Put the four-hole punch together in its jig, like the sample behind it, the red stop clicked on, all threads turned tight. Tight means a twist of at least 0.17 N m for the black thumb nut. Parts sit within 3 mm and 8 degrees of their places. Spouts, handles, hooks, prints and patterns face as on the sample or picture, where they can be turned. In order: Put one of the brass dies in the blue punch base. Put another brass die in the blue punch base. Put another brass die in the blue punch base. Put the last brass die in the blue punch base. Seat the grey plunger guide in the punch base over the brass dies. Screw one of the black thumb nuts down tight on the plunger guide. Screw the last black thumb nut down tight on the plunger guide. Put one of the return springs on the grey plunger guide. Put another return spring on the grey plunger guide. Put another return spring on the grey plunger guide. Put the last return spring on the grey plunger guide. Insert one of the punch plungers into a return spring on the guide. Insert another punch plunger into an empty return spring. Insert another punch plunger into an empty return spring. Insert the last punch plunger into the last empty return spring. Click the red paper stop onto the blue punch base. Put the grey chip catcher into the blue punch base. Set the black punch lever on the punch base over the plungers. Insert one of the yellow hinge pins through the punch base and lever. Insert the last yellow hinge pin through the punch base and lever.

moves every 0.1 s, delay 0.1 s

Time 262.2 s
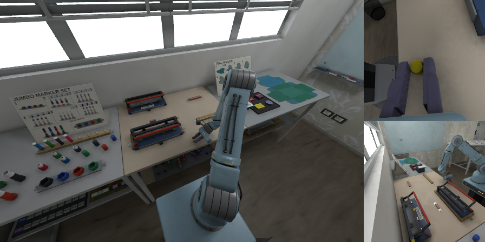C545 R515659367422553466460500592016e551556355 E477546

hold
R500498500
R500489500500500499500
R500479500501500497500
R501470500504500491500
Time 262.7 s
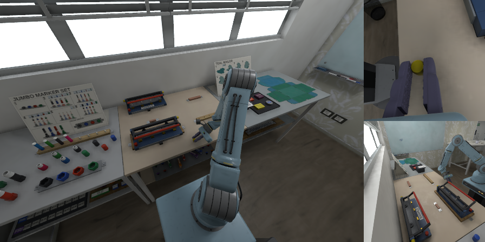C545 R515657366422553467461500592016e550554354 E477546

R502463501507500485500
R501461501508500482500
R499461502508500480500
R489465502508500479500
R477470502509500478500
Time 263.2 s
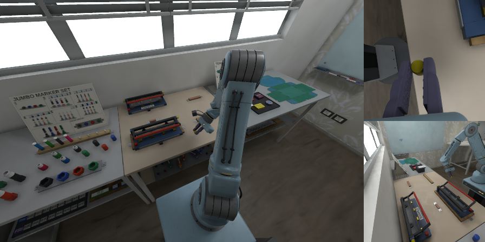C545 R516637367441576474461500592016e537533333 E477546

R461483503508500480500
R448495503507500483500
R441501503507500484500
R441501503507500484500
R442501503507500484500
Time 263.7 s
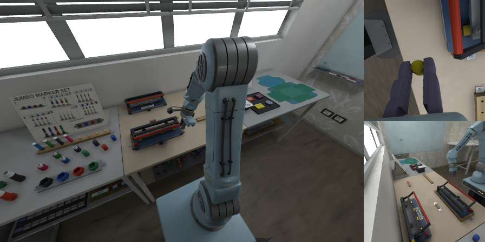C545 R493629368473595488461501592016e519524317 E477546

R441502503507500485500
R440502502507500485500
R442502503507500485500
R445502502506500486500e449518495
R450501502506501487500e448520491
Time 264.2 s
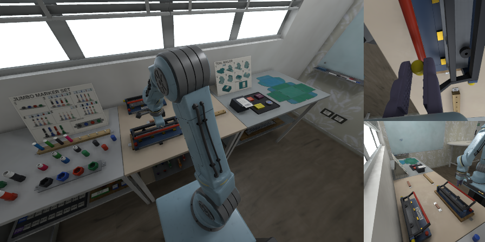C545 R461630370502600500460500592016e495529316 E477546

R451500502506500487500e448524490
R447501503506500486500e444531490
R443501503507500485500e438541485
R445501502507500486500e438548481
R448502501506500487500e443555483
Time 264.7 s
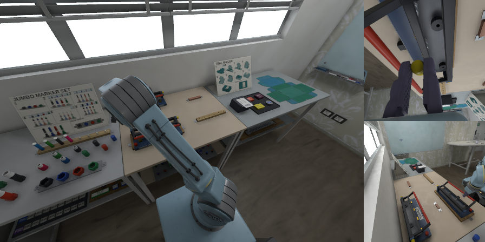C545 R432631371528595512461500592016e464546310 E477546

R452507502505500488500e451559490
R460514502505499489500e463555500
R474522501503499493500e477542505
R486528502501500496500e486532507
R493532502
